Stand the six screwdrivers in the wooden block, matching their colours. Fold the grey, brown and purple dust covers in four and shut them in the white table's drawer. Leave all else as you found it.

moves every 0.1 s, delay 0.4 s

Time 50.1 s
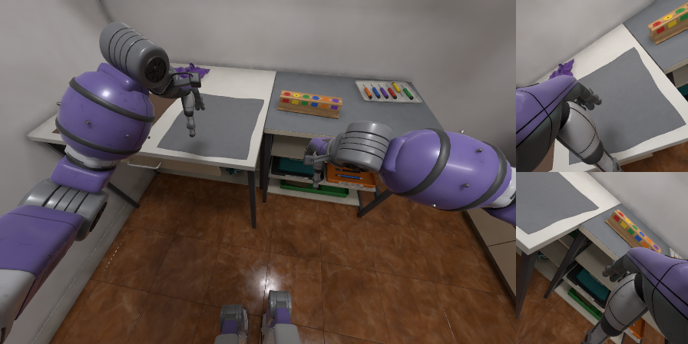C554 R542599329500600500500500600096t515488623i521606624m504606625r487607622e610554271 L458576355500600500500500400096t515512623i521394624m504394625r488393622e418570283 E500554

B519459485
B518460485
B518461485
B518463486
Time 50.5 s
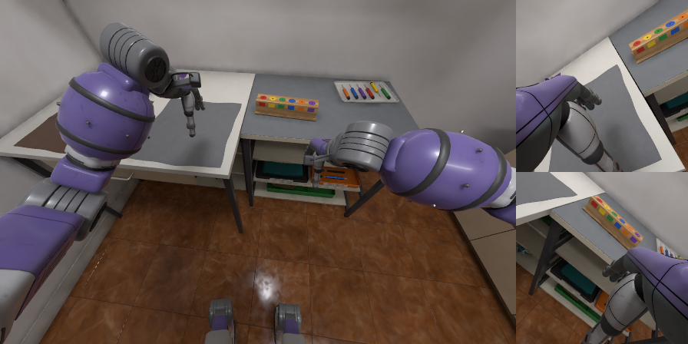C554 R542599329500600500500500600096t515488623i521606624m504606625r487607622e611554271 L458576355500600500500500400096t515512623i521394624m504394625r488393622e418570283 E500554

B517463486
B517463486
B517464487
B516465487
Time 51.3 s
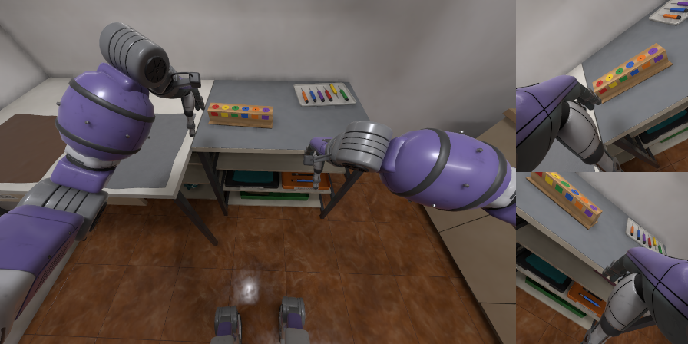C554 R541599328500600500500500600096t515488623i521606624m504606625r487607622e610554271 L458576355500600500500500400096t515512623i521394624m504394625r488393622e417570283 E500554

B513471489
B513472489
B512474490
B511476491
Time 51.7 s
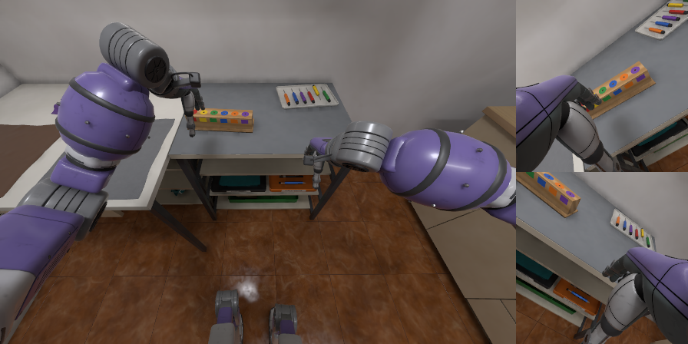C554 R541599328500600500500500600096t515488623i521606624m504606625r487607622e610554271 L458576355500600500500500400096t515512623i521394624m504394625r488393622e418570283 E500554

B511477492
B510479492
B509481493
B508482493
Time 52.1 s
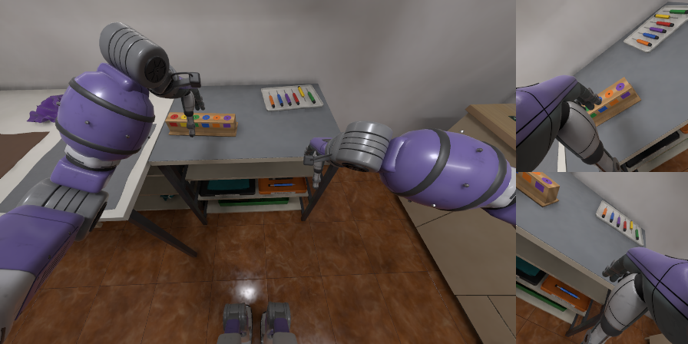C554 R541599328500600500500500600096t515488623i521606624m504606625r487607622e610554271 L458576355500600500500500400096t515512623i521394624m504394625r488393622e418570283 E500554

B507485494
B507486495
B506489496
B504491497
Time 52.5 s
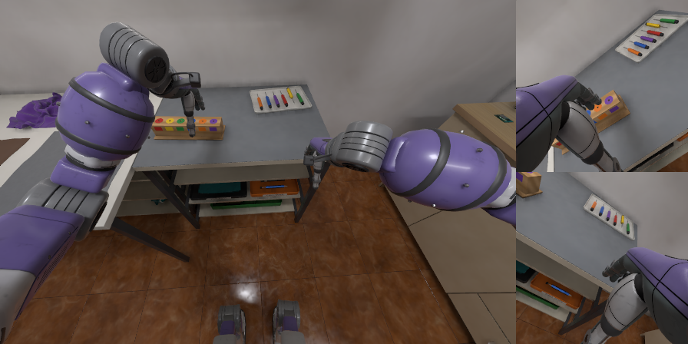C554 R541599328500600500500500600096t515488623i521606624m504606625r487607622e610554271 L458576355500600500500500400096t515512623i521394624m504394625r488393622e418570283 E500554

B503493497
B503494498
hold
hold
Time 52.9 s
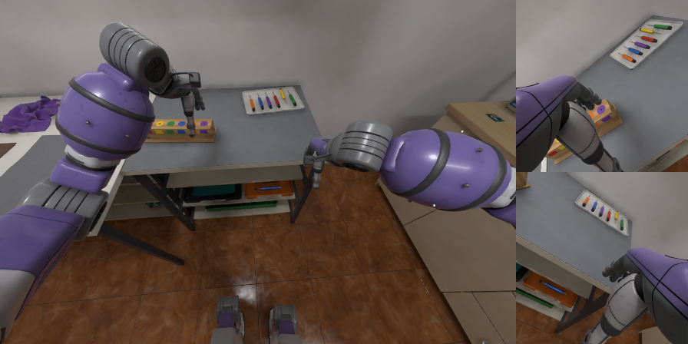C554 R541599328500600500500500600096t515488623i521606624m504606625r487607622e610554271 L458576355500600500500500400096t515512623i521394624m504394625r488393622e418570283 E500554

hold
hold
hold
hold
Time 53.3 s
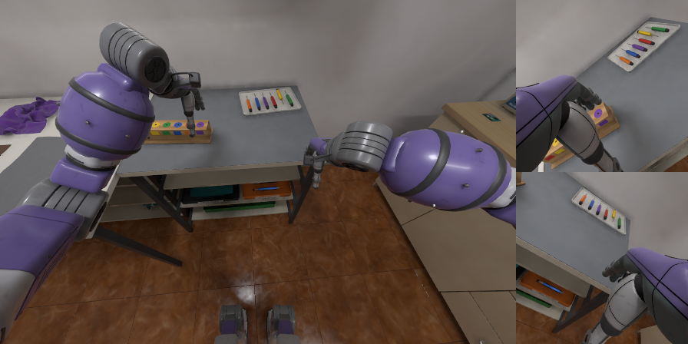C554 R541599328500600500500500600096t515488623i521606624m504606625r487607622e610554271 L458576355500600500500500400096t515512623i521394624m504394625r488393622e417570283 E500554

B502500500
B510498500
B520496499
B531493499
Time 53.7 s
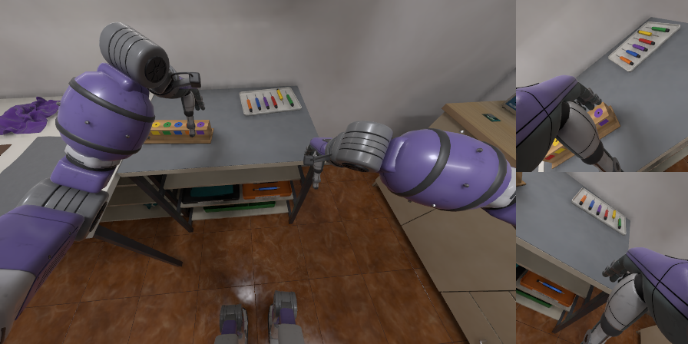C554 R541599328500600500500500600096t515488623i521606624m504606625r487607622e610554271 L458576355500600500500500400096t515512623i521394624m504394625r488393622e418570283 E500554

B541492498
B549490498
B555489498
B561487498
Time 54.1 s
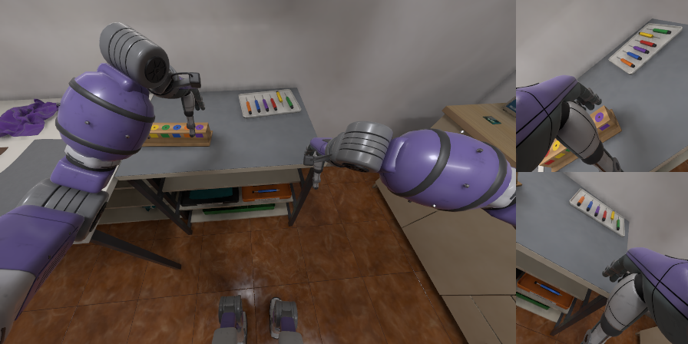C554 R542599329500600500500500600096t515488623i521606624m504606625r487607622e611554271 L458576355500600500500500400096t515512623i521394624m504394625r488393622e418570284 E500554

B564487498
B564487498
B565487497
B563487497
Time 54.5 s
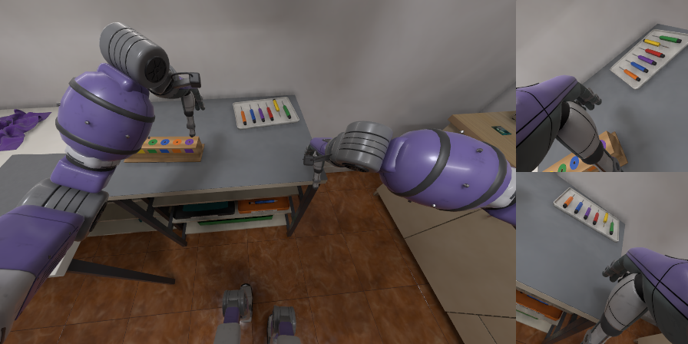C554 R542599329500600500500500600096t515488623i521606624m504606625r487607622e611554272 L458576355500600500500500400096t515512623i521394624m504394625r488393622e418570284 E500554

B559488498
B554489498
B548490498
B538492499
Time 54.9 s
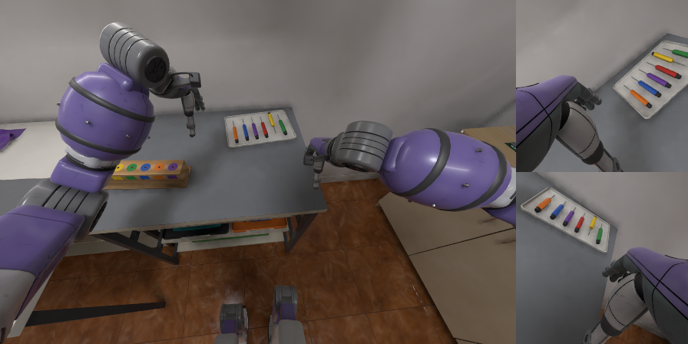C554 R542599328500600500500500600096t515488623i521606624m504606625r487607622e610554271 L458576355500600500500500400096t515512623i521394624m504394625r488393622e418570283 E500554

B528494499
B518496499
B509498499
hold
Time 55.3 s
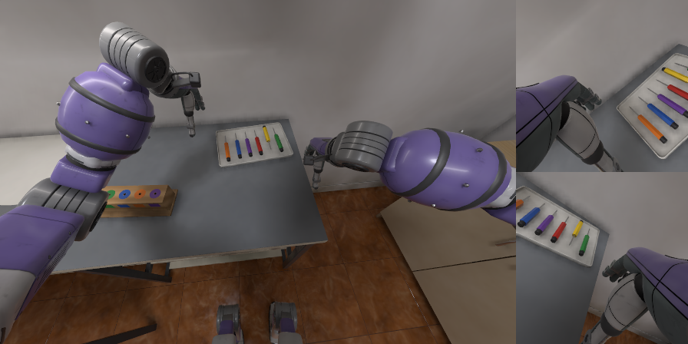C554 R541599328500600500500500600096t515488623i521606624m504606625r487607622e610554270 L458576355500600500500500400096t515512623i521394624m504394625r488393622e418569282 E500554

hold
hold
hold
hold
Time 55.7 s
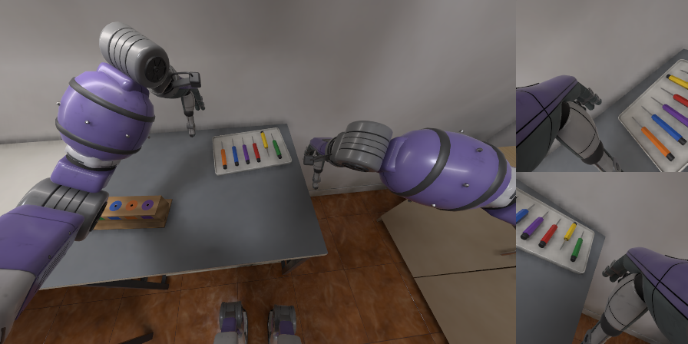C554 R541599328500600500500500600096t515488623i521606624m504606625r487607622e610554271 L458576355500600500500500400096t515512623i521394624m504394625r488393622e418569283 E500554

hold
Li501500500r500505501
Lm501500500r500528499
Li502500500m502500500r501560478
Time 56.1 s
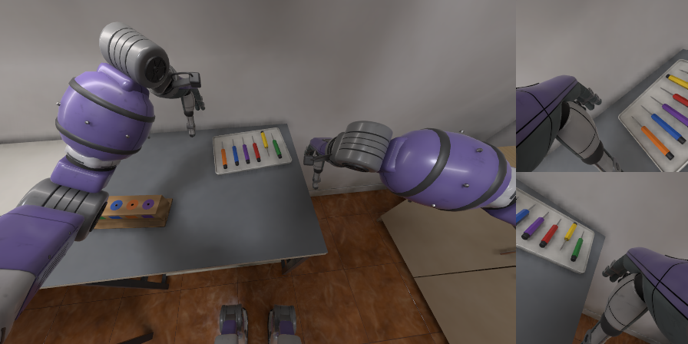C554 R542599328500600500500500600096t515488623i521606624m504606625r487607622e610554271 L458576355500600500500500400096t515512623i521394624m504394625r488393622e418570283 E500554

Lr502559452
Lr504534447
Lr502508470
Lr500501491
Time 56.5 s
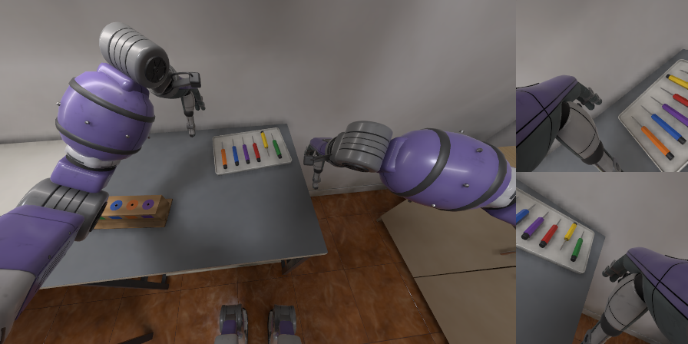C554 R542599329500600500500500600096t515488623i521606624m504606625r487607622e610554271 L458576355500600500500500400096t515512623i522395624m505394625r486426619e418570283 E500554

Lr500500496
L501501500500501500500t500496501i501507501m500504500
L504503501500505500500t500490501i501513501m500510500
L507506502500508500500t500489501i500514501m500512500
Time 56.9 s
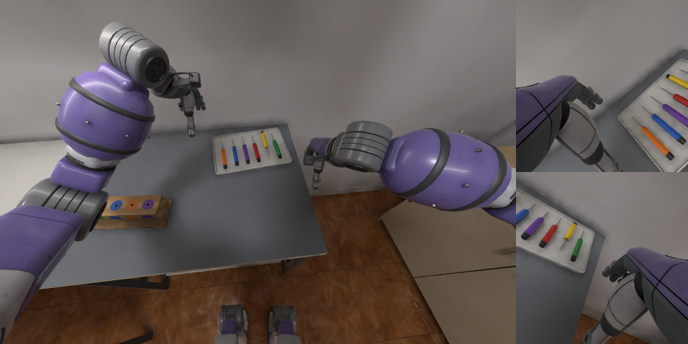C554 R542599329500600500500500600096t515488623i521606624m504606625r487607622e610554271 L458576355500600500500500400096t515512623i523394624m506394625r490460570e418570283 E500554

L509509503501511500500t500487500i500512500m500512500
L511511503501513501500t500488500i500511500m500512500
L511511502500513501500t500487500i500511500m500512500
L512511502500514500500t500487500i500511500m500512500
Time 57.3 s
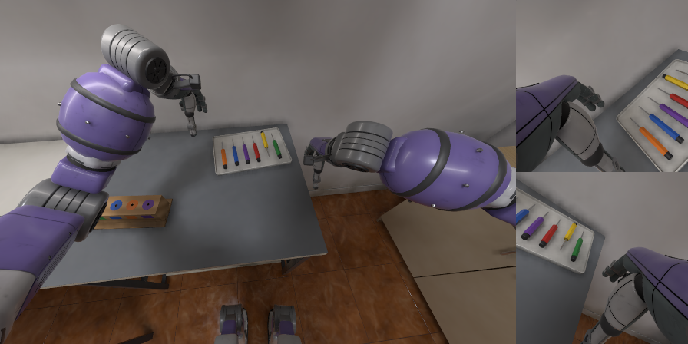C554 R542599329500600500500500600096t515488623i521606624m504606625r487607622e610554271 L460577356500600500494500400084t515503624i524407626m506403625r490460566e418570283 E500554

L512511503500514500500t500488500i500512500m500512500
L511510503500514500500t500490500i500511500m500512500
L511510503501514500500t500491500i500506500m500510500
L512510503501514500500t500498500i500504500m500505500
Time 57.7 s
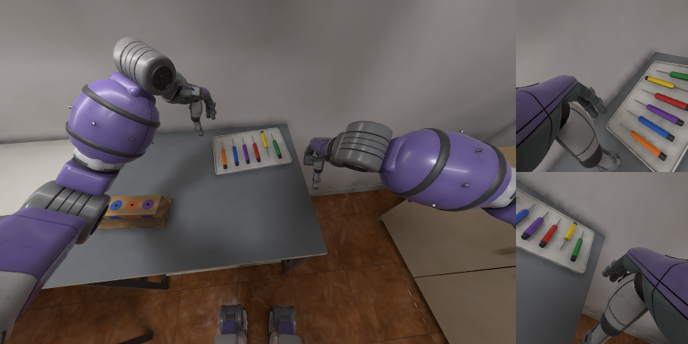C554 R542599329500600500500500600096t515488623i521606624m504606625r487607622e610554271 L465582357499600501473500404054t515488624i524421626m506418625r490460566e418571282 E500554

L512510503500514500500t500497500m500503500
L512510503500514500500t500499500i500502500
L511510503501513500500t500491498i499505498m500505498r500500499
L511510503501513501500t500498500i500499500m500501500r500499500
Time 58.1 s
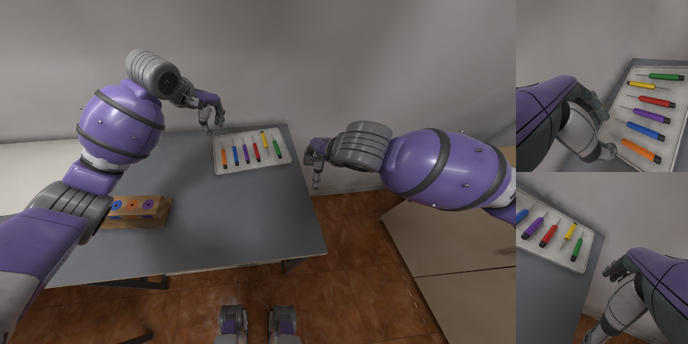C554 R542599329500600500500500600096t515488623i521606624m504606625r487607622e610554271 L470587358499600501453501411032t515477624i524431626m506430625r490460566e419572283 E500554

L512511502501514501500i500498500r500500501
L512511502500514500500r500500501
L511510503500514500500
L511510503500513500500
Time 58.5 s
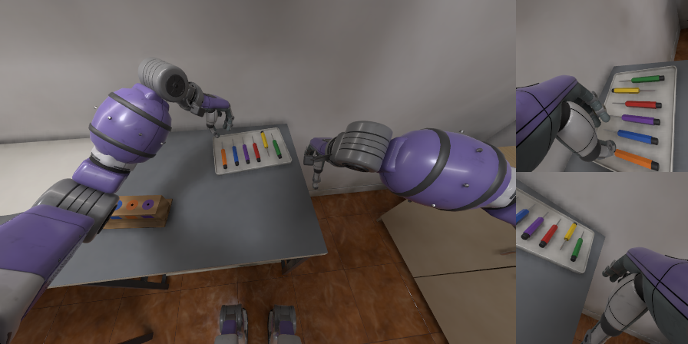C554 R542599329500600500500500600096t515488623i521606624m504606625r487607622e610554271 L475591360498600502436501423023t515472623i523435625m506434624r490460565e422571284 E500554

L511510503501513500500
L512510503501514500500
L511510503500514501500
L511510503500513501500
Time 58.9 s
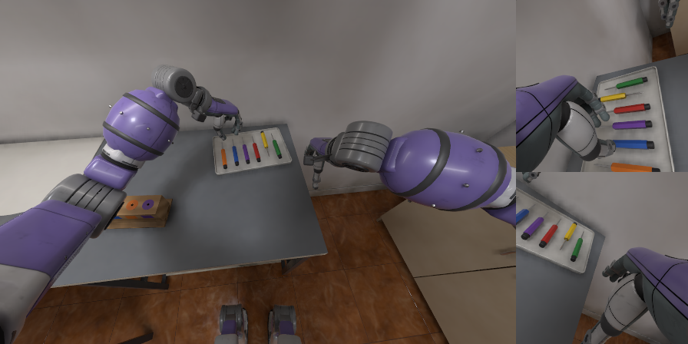C554 R542599329500600500500500600096t515488623i521606624m504606625r487607622e610554271 L480596361498600503421501438028t515475624i524431625m506432625r490460566e425571286 E500554

L511511503501513500500
L512511503501514500500
L512511503500514500500
L510513502500512500500
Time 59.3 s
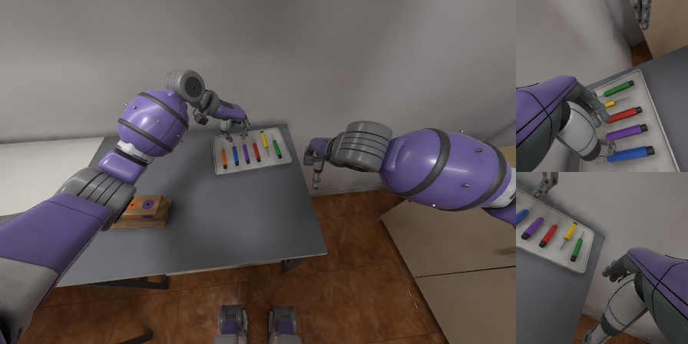C554 R542599329500600500500500600096t515488623i521606624m504606625r487607622e610554271 L485600362498600504410500456028t515475624i524431625m506432625r490460566e429570289 E500554

L506521502500508501500
L503526501500504501500
L502524500500502500500
L500517500
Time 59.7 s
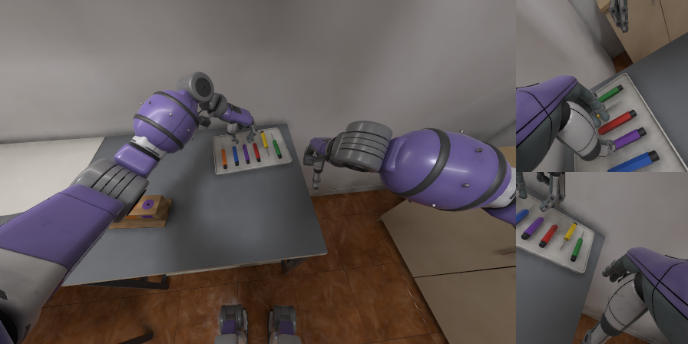C554 R542599329500600500500500600096t515488623i521606624m504606625r487607622e610554271 L490605363499600505403500475028t515475624i524431625m506432625r490460566e435568293 E500554

L500508500
hold
hold
hold
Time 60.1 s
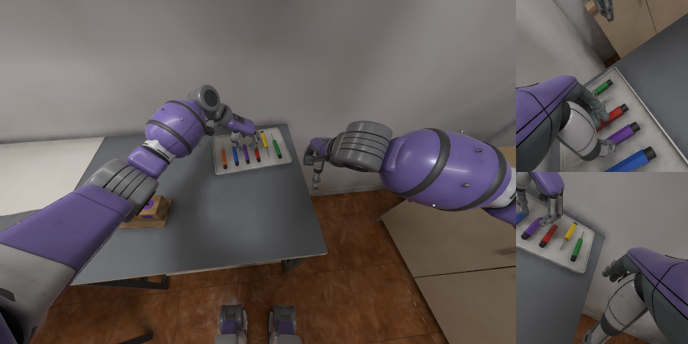C554 R541599328500600500500500600096t515488623i521606624m504606625r487607622e610554271 L491615364499600504402500479028t515475624i524431625m506432625r490460566e439570292 E500554

Lt500498500
L500502500t500493499i500502500m500503499r500500499
L500504500t500499500i500499500m501500500
L500505500t500494499i500503500m500503499
L500505500501500500500t500502500i500501500m500500501
L500506500r500500501
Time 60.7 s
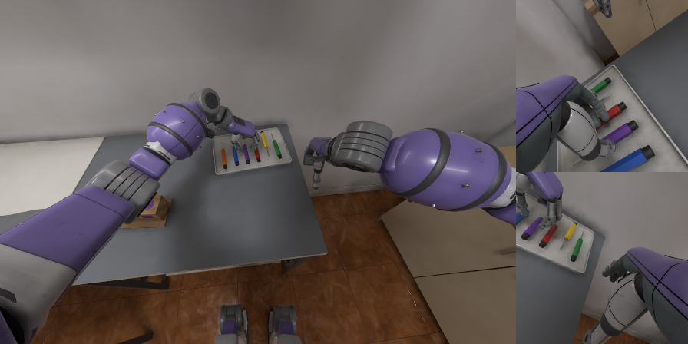C554 R542599329500600500500500600096t515488623i521606624m504606625r487607622e610554271 L491616364499600505402500479026t515473624i524432625m506433625r490460566e439570292 E500554

L500506500
L500506500
L500506500
L500505500
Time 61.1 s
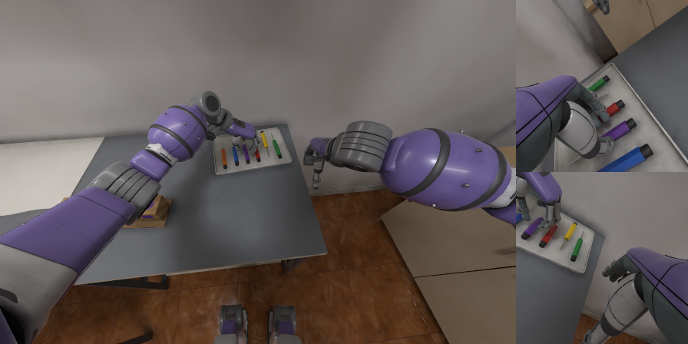C554 R542599329500600500500500600096t515488623i521606624m504606625r487607622e610554271 L491618364499600505402500479023t515471624i524433625m506434626r490460566e439571292 E500554

L500505500
L500505500
L500505500
L500504500
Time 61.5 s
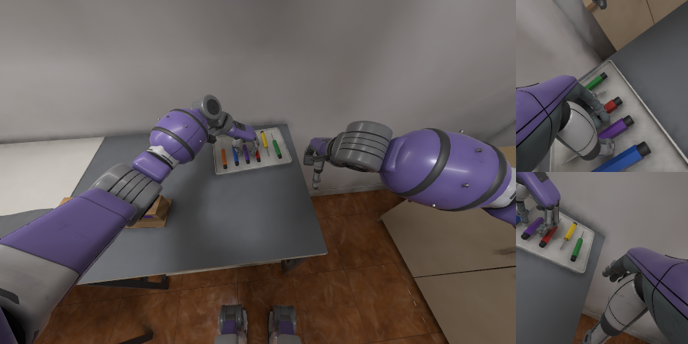C554 R542599329500600500500500600096t515488623i521606624m504606625r487607622e610554271 L491621364499600505402500479024t515473624i524433625m506434626r490460566e440571291 E500554

Lm500499499
hold
hold
hold
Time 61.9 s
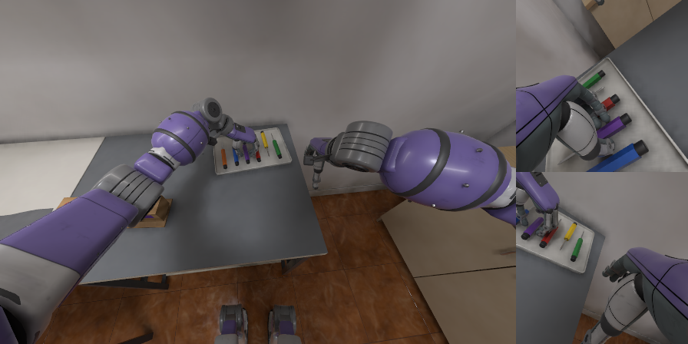C554 R542599329500600500500500600096t515488623i521606624m504606625r487607622e610554271 L491623364499600505402500479024t515473624i524433625m506434626r490460566e440572291 E500554

Lt500499500i500502500m500502500
Lt500496500i500505500m500504500
hold
Li500505500m500504500
Lt500497500i500505500m500504500
Lt500497500i500505500m500504500
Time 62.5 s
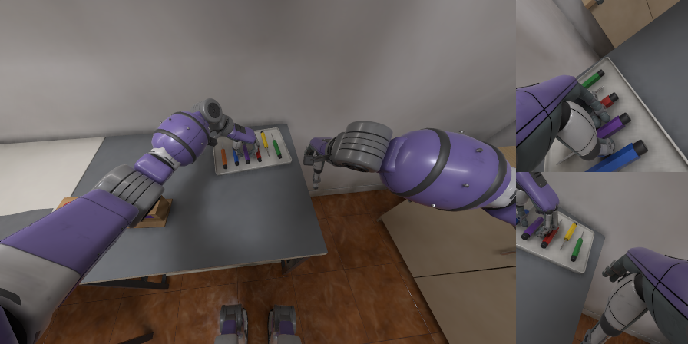C554 R542599329500600500500500600096t515488623i521606624m504606625r487607622e610554271 L491623364499600505402500479022t515472624i524435625m506435625r490460566e440572291 E500554

Lt500501500i500499500m500504500
Lt500497499i500502499m500501500r500500499
Lt501490497i499505498m500503498r500500498
Lt502483495i499509497m500505497r500500497
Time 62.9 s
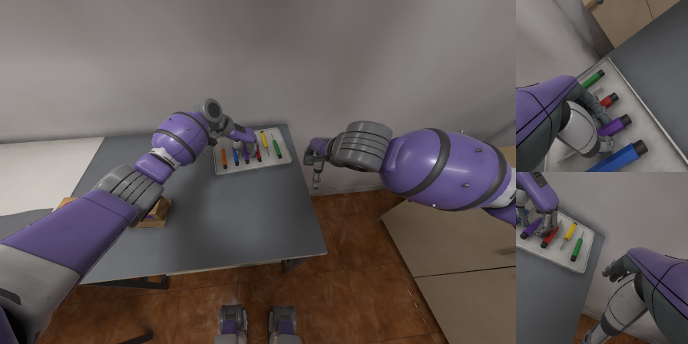C554 R542599329500600500500500600096t515488623i521606624m504606625r487607622e610554271 L491623364499600505402500479015t515469624i524440626m506439625r490460566e440572291 E500554

Lt502483495i498509497m500506497r500500497
Lm500506497r500500497
Li498509497m499507497r500500497
Lr500500497
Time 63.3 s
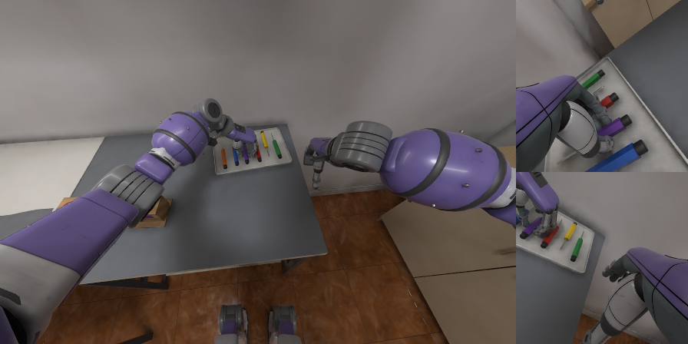C554 R542599329500600500500500600096t515488623i521606624m504606625r487607622e610554271 L491623364499600505402500479012t515468624i524441625m506440625r490460565e440572291 E500554

Lt501487496i499508498m499505498r500500497
Lt501492498i499505499m500502500r500499497
Lt501494499i499504499m500501500r500499499
L500500500
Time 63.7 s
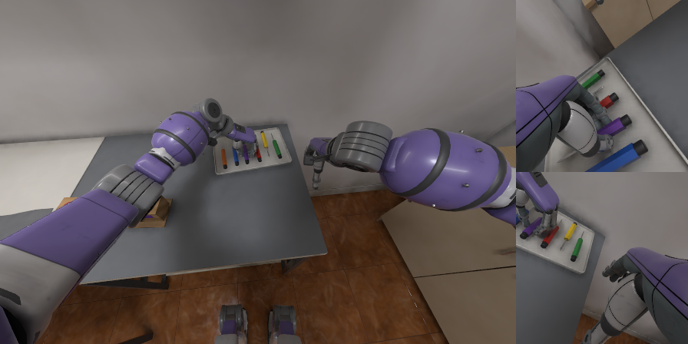C554 R542599329500600500500500600096t515488623i521606624m504606625r487607622e610554271 L491623364499600505402500479011t515467624i524441625m506441624r490460561e440572291 E500554

L500496500
L500490500r500500502
L500483500t501492498i500506498m500503499
L500481500
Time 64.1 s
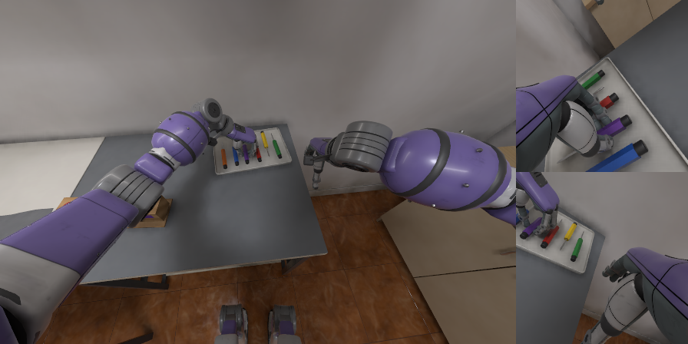C554 R542599329500600500500500600096t515488623i521606624m504606625r487607622e610554271 L491623364499600505402500479013t515468624i523441626m506440625r490459559e440572291 E500554

L500482500
L500485500
L500488500
L500491500
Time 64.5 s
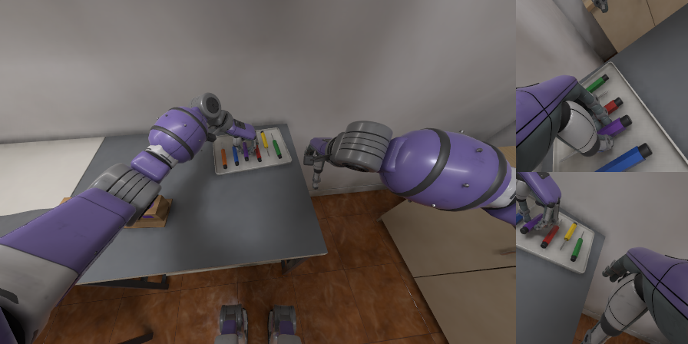C554 R542599329500600500500500600096t515488623i521606624m504606625r487607622e610554271 L491616364499600506402500479012t515468624i524441625m506441625r490459560e439571292 E500554

hold
hold
hold
hold
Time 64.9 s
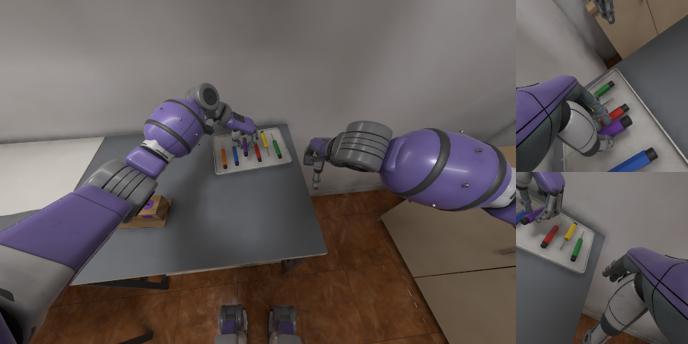C554 R542599329500600500500500600096t515488623i521606624m504606625r487607622e610554271 L491611364499600505402500479012t515468624i525441625m506441625r490459560e438569292 E500554

L497495498499498497500
L493491495497495495500
L489487491496492493500
L488485489496491491500
L487483489496490490500
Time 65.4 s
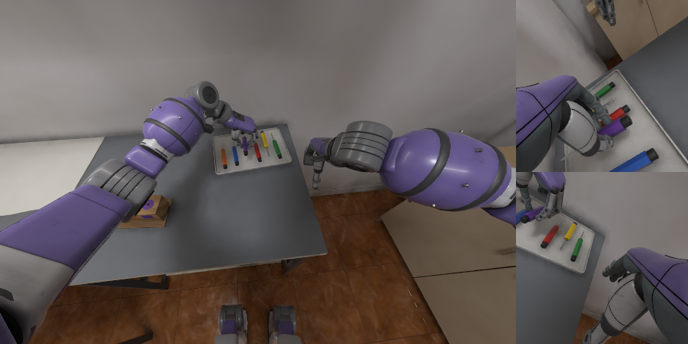C554 R542599329500600500500500600096t515488623i521606624m504606625r487607622e610554271 L491611363499600505402500479012t515468624i525441625m506441625r490459560e437569292 E500554

L488484489496490491500
L488484489496491491500
L488484489496491490500
L487484489496490490500e481505484
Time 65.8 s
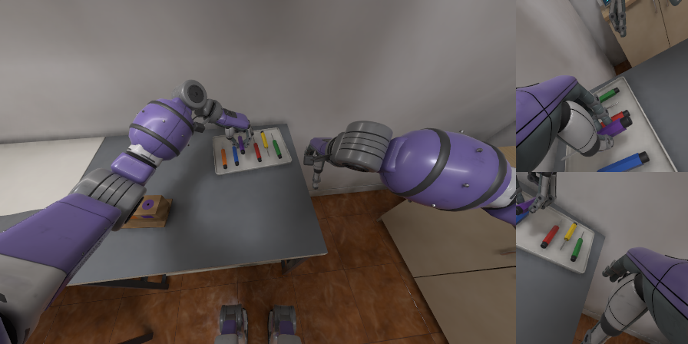C554 R542599329500600500500500600096t515488623i521606624m504606625r487607622e610554271 L486604359511599500406510467012t515468624i525441625m506441625r490459560e429573287 E500554

L487484489496490490500
L487483489496490490500t502492498
L488484488496490490500
L488484488496491491500
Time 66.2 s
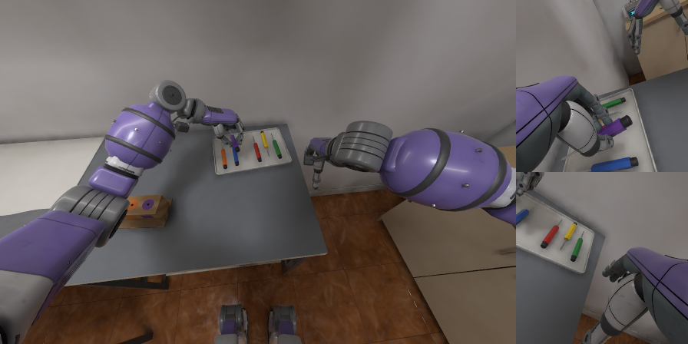C554 R542599329500600500500500600096t515488623i521606624m504606625r487607622e610554271 L482597354525597497415521453012t515468624i525441625m506441625r490459560e421576280 E500554

L487484488495491491500
L488485489495490490500
L488486488496490490500
L486490488496491490500
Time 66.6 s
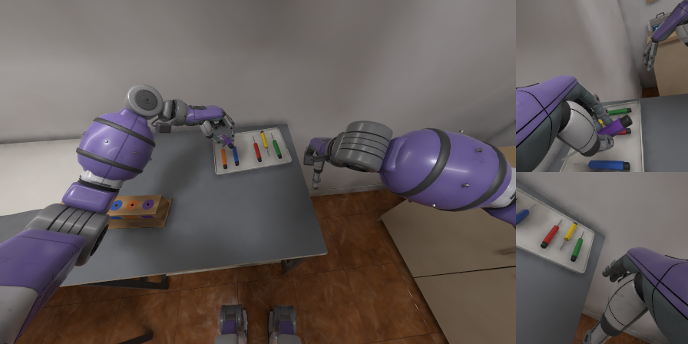C554 R542599329500600500500500600096t515488623i521606624m504606625r487607622e610554271 L477590349540592497427530439012t515468624i525441625m506441625r490459560e415579272 E500554

L485494488496490490500
L485498488496490491500
L485499488496491491500
L484499489496490490500
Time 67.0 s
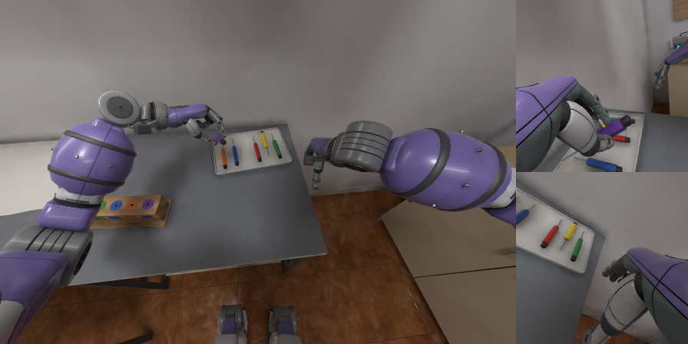C554 R542599329500600500500500600096t515488623i521606624m504606625r487607622e610554271 L472583344553585498441535427012t515468624i525441625m506441625r490459560e410581263 E500554

L484500489496490490500
L485500488496491490500
L486499488496491491500
L486499488496490491500
